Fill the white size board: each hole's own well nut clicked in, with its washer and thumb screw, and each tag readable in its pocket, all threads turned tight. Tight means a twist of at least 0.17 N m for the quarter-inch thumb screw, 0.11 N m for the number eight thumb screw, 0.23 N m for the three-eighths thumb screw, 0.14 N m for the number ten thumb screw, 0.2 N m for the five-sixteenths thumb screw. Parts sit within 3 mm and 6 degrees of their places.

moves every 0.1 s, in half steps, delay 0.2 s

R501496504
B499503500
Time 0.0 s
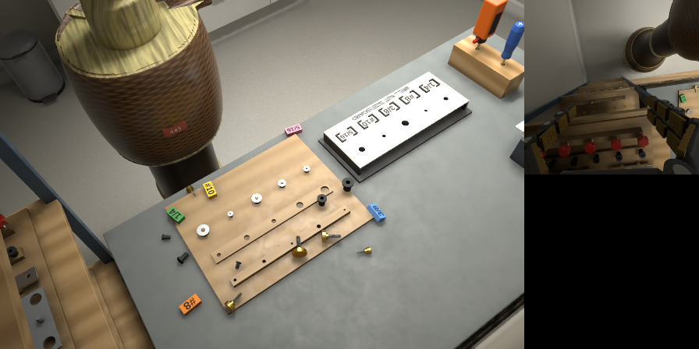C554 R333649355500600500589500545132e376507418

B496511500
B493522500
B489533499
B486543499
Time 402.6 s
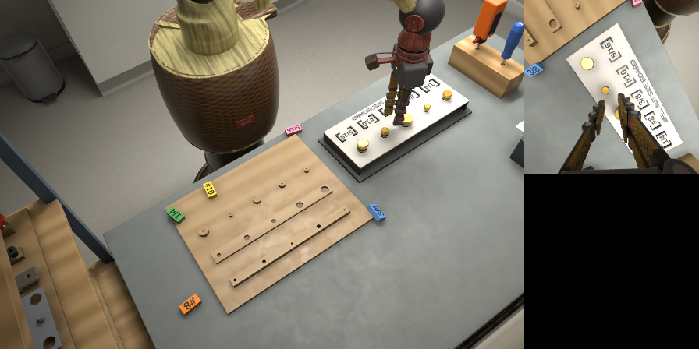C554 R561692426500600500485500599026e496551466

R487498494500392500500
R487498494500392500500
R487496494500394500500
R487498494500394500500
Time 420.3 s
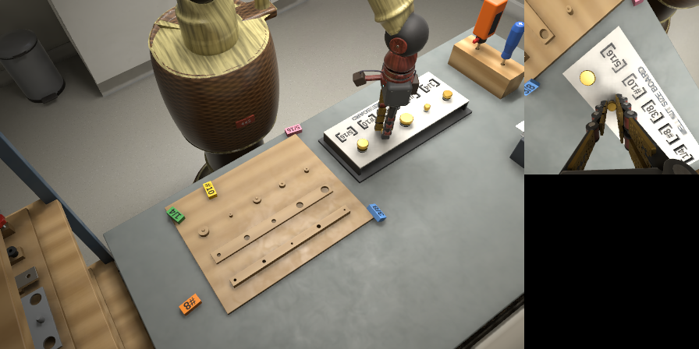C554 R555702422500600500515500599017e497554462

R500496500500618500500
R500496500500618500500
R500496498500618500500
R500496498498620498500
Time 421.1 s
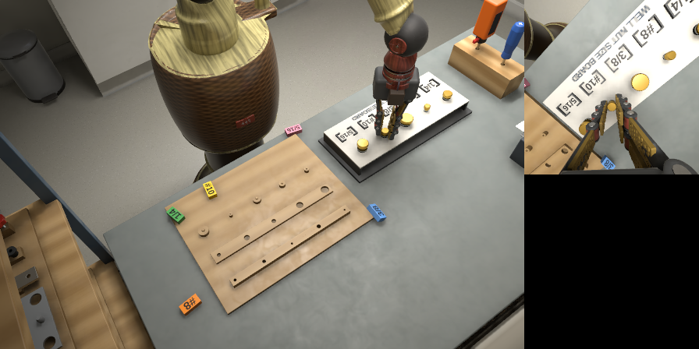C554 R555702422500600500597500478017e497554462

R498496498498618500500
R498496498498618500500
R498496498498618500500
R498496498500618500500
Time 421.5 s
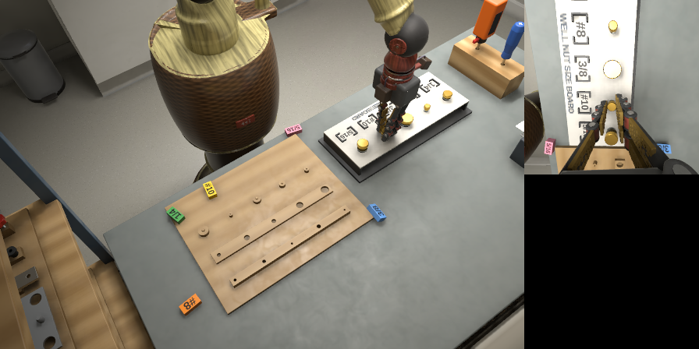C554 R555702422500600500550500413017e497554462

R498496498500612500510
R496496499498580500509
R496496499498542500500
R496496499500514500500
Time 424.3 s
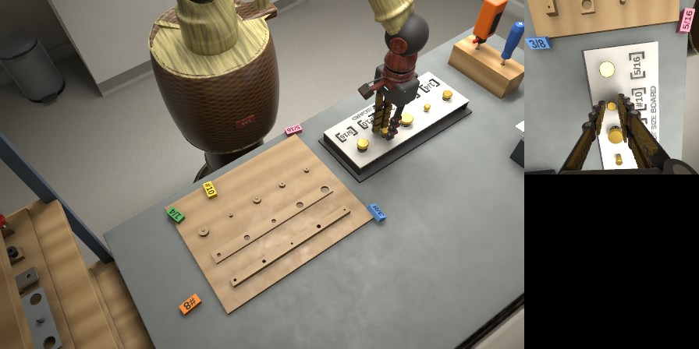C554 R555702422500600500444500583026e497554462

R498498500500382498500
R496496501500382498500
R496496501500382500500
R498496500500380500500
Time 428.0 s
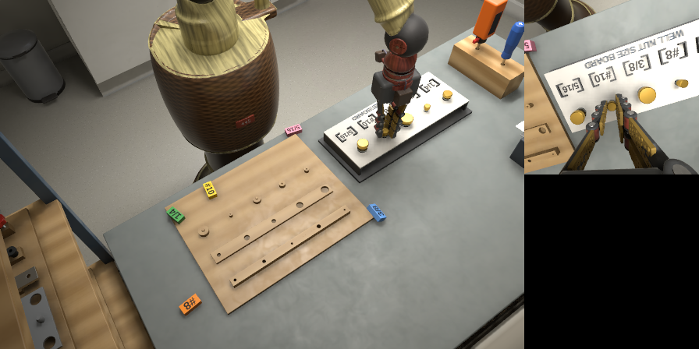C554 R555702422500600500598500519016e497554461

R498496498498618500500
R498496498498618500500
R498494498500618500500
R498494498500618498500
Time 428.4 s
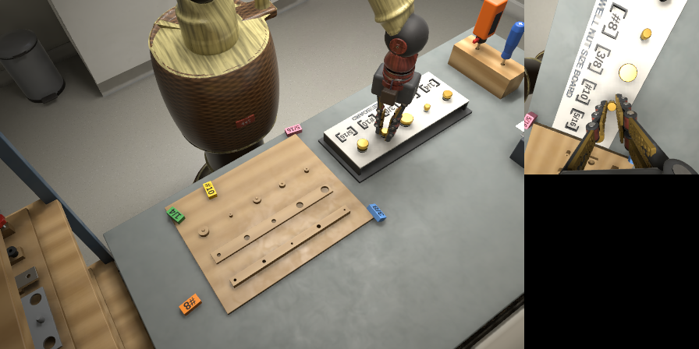C554 R555702422500600500580500441016e497554461

R498494498498618500500
R498494498498620500500
R498494498498612500510
R498494498498580500509
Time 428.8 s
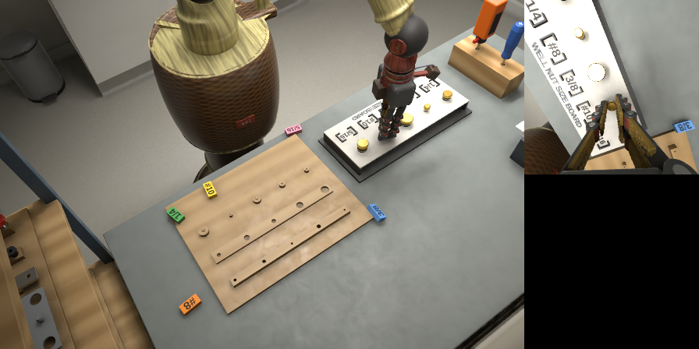C554 R555702422500600500511500401016e497554461

R498494498498542500500
R498494498500516500500
R496496503500496500500
R496498503500454500500
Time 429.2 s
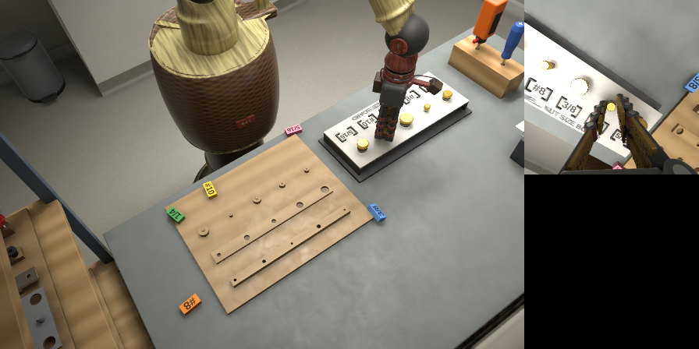C554 R555702422500600500463500407025e497554461

R496498503500410498500
R496498501500386498500
R496496501500382500500
R498496500500382500500
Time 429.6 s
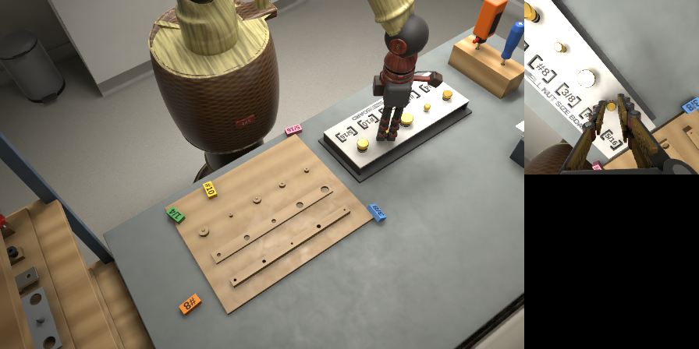C554 R555702422500600500502500400026e497554461

R498496502500382500500
R496496501500382500500
R496496501500382498500
R498496500500382498500
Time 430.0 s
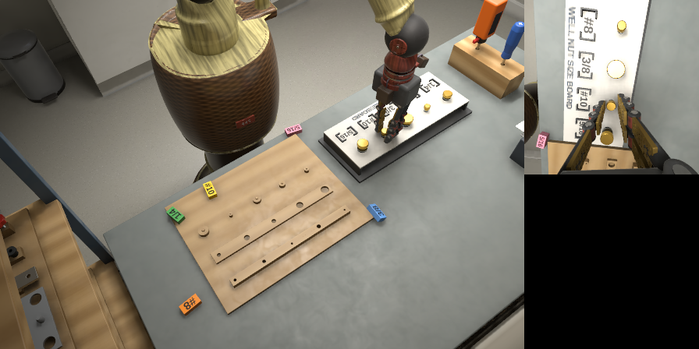C554 R555702422500600500575500433026e497554462

R498498500500382500500
R498496500500382500500
R498496502500382500500
R496496503500382500500
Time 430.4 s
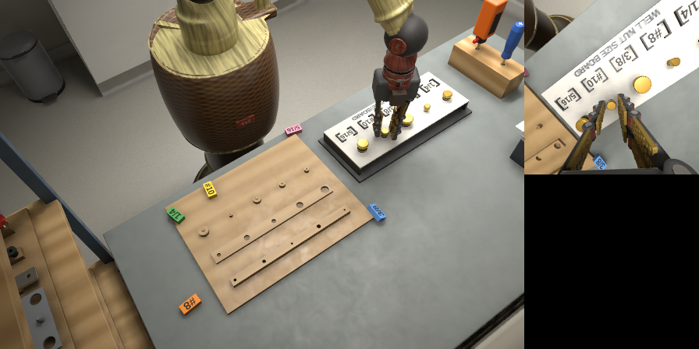C554 R555702422500600500600500509026e497554462

R496498501500380500500
R496496501500380500500
R498496500500382500500
R498496502500382500500
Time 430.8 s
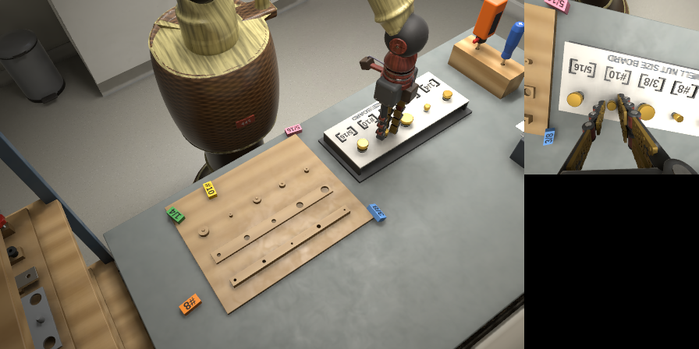C554 R555702422500600500560500580026e497554462

R498498500500382498500
R498496500500382498500
R496496501500382500500
R496496501500382500500
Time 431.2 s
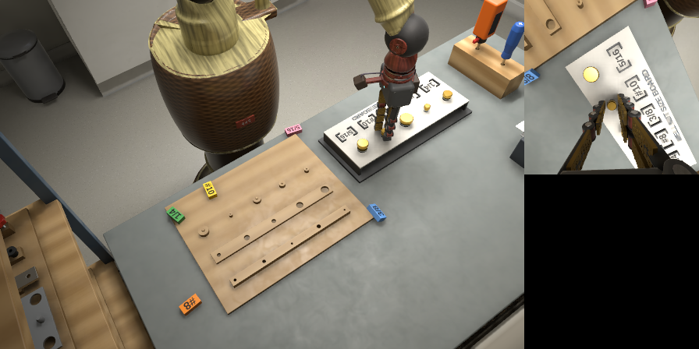C554 R555702422500600500483500598026e497554462

R498498500500382500500
R498496500500382498500
R498496502500380498500
R496496503500380500500
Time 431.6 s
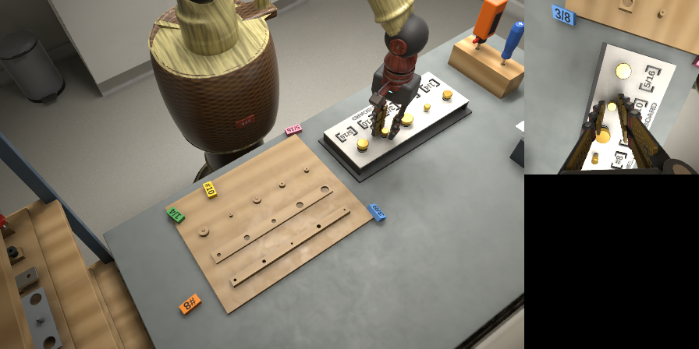C554 R555702422500600500416500554026e497554461

R496496501500382500500
R498496500500382500500
R498496500500388498474
R498496502500420498500
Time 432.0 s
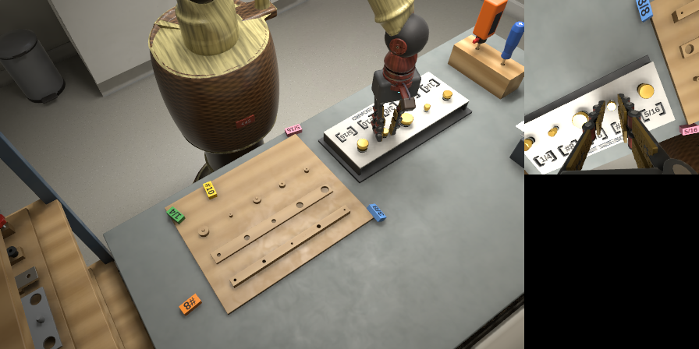C554 R555702422500600500403500475026e497554462

R496496501500458500500
R496498501500486500500
hold
hold
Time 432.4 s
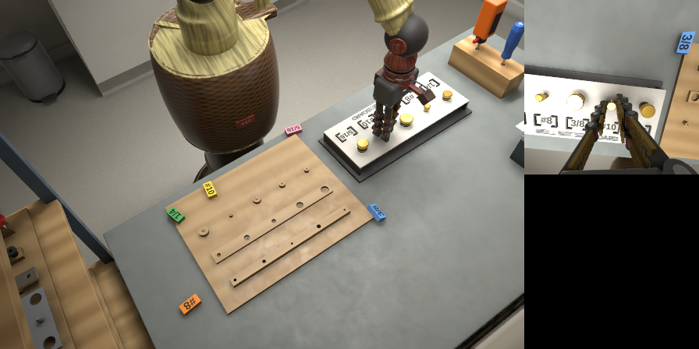C554 R555702422500600500426500433018e497554462

R496498501500546500500
R496498501500592500500
R496498501500618500500
R496498501500620502500
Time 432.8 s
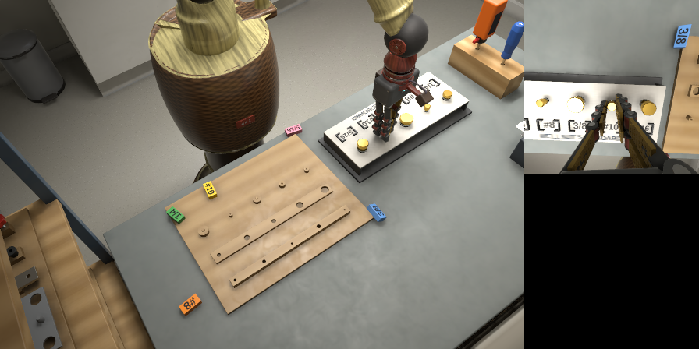C554 R555702422501600500415501448017e497554462

R496498501500620502500
R498498500500620502500
R498498500500620502500
R498498500500620500500
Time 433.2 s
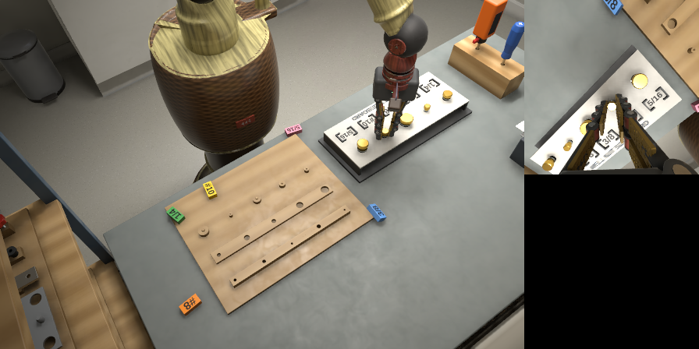C554 R555702422501600500404501528017e497554462

R498498500500622500500
R498498500500622500500
R498498500500620500500
R498498500500620500500
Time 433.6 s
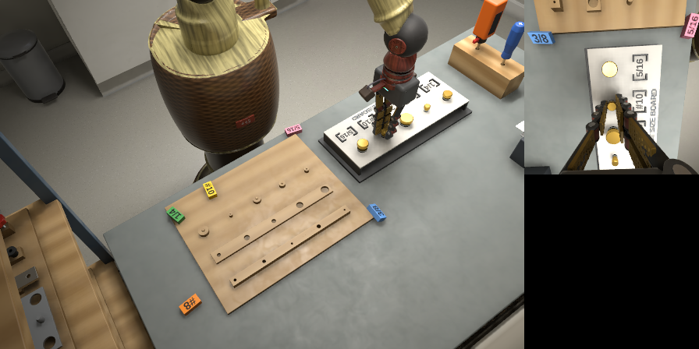C554 R555702422500600500456500590017e497554462

R498498500502622500500
R498498500502622500500
R498496500500622500500
R498496500500620500500
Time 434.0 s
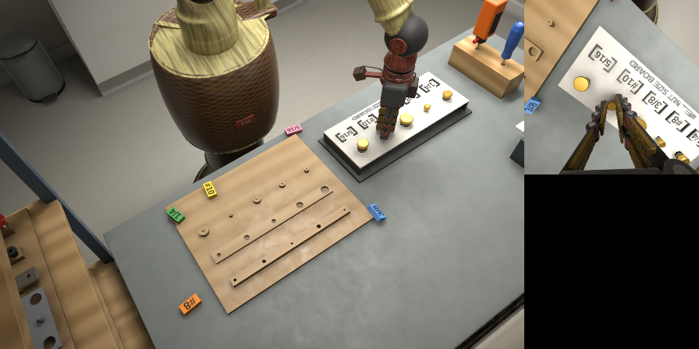C554 R555702422500600500537500593017e497554462

R498496500498620500500
R500496500500622498500
R498496500500622498500
R498496500500622498500
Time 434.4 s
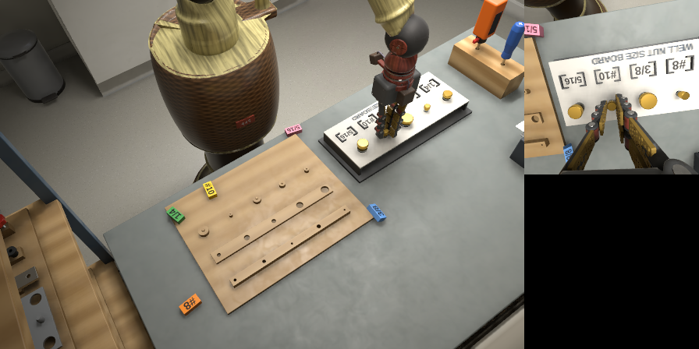C554 R555702422499600500594501535017e497554462

R498496500500622500500
R498496500500620500500
R498496498500622500500
R498494500500620500500
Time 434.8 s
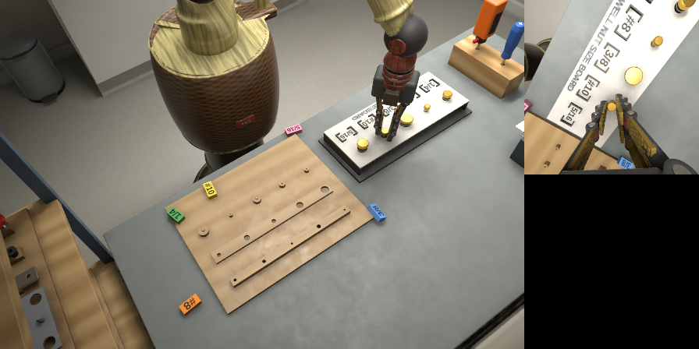C554 R555702422500600500589500454017e497554462

R498494498498622500500
R498496500498622500500
R498496500498622500500
R498496498500614500500
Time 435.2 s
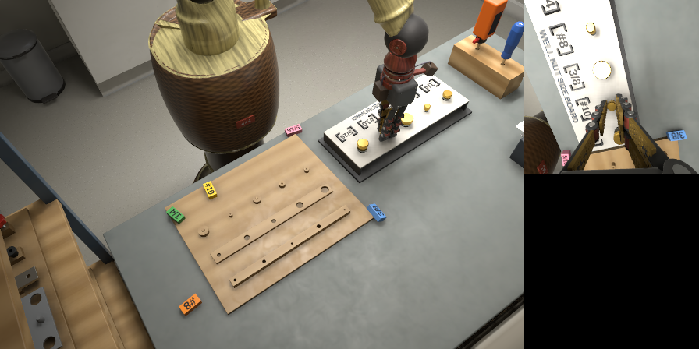C554 R555702422500600500526500403017e497554462

R498496498500574498500
R498496498500532498510
R496496499500506500509
Re513496494
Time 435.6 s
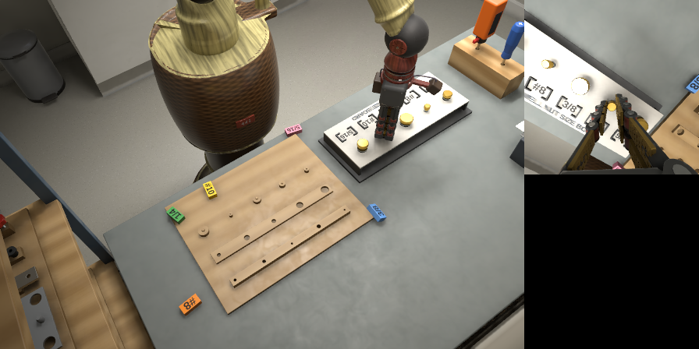C554 R555702422500600500463500407017e497554462

R496496501498500500500
R496496501
hold
R498496502
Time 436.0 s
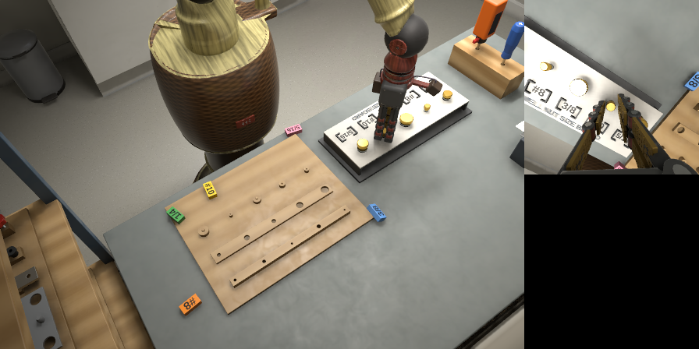C554 R555702422500600500462500407027e497554461

hold
hold
hold
R496494501
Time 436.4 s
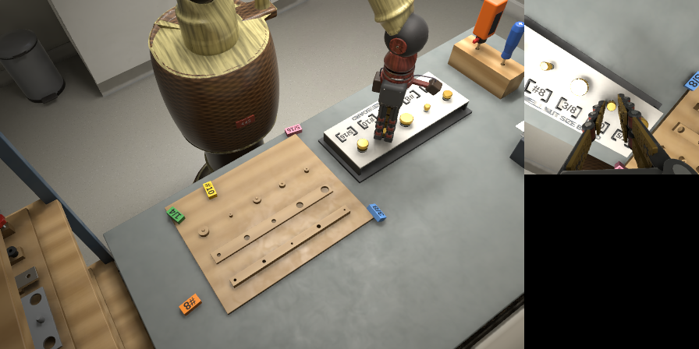C554 R555702422500600500462500407026e497554462

R496490501
R498484500
R498480500500498500509
R496476501500492500500
R496474501500484500500
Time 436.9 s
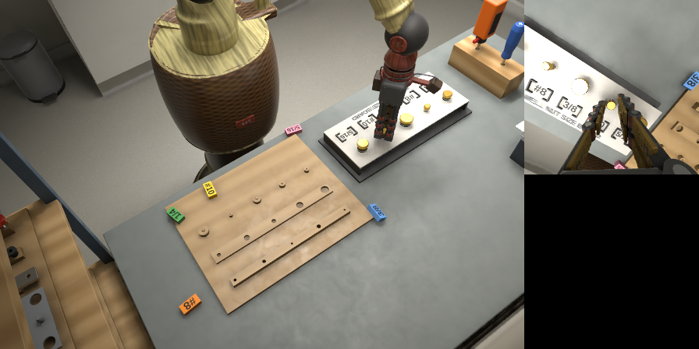C554 R555701422500600500462500407026e497553462

R494472499500468500500
R494474499502452500500
R491478497502432500500
R489482496500418500500
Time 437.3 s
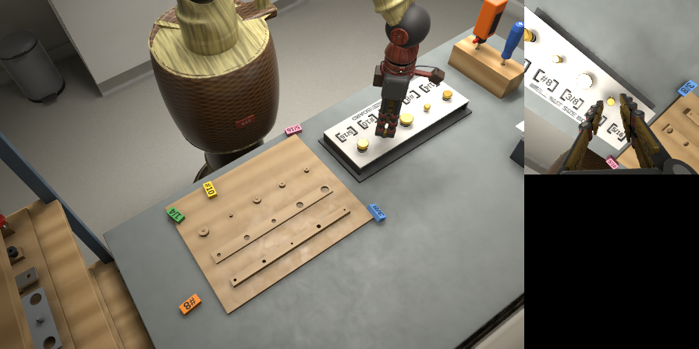C554 R555696422500600499478500403035e495551463

R489486496500406500500
R487488496500398500500
R487490496500394500500
R487492494500392500500
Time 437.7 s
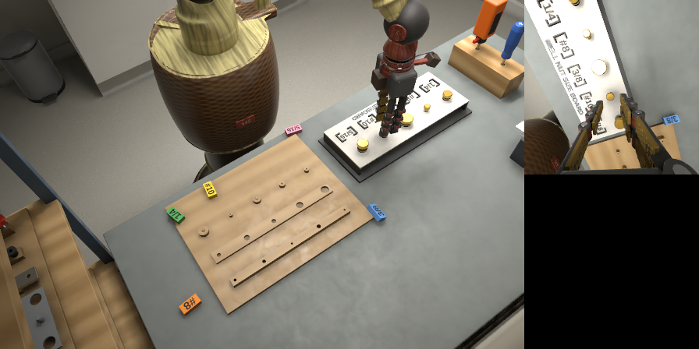C554 R553693421500600500535500406035e493549464

R487496494502392500500
R487496494502394500500
R487496494500394500500
R489494496500392500500
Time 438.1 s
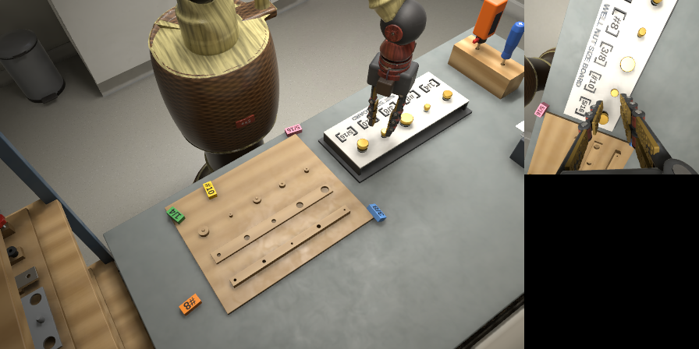C554 R551693420500600501590500456035e491548463

R489494496500392500500
R489494494500394498500
R487496494500394498500
R487496494500394500500
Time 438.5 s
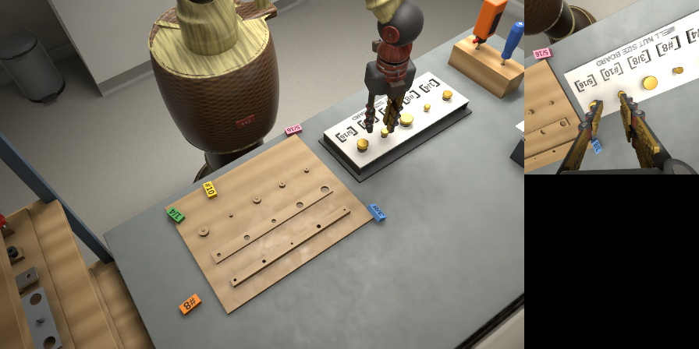C554 R549692418500600500596500528035e490548463

R487496494500392500500
R487496494500392500500
R487496496500392500500
R487496496500394500500
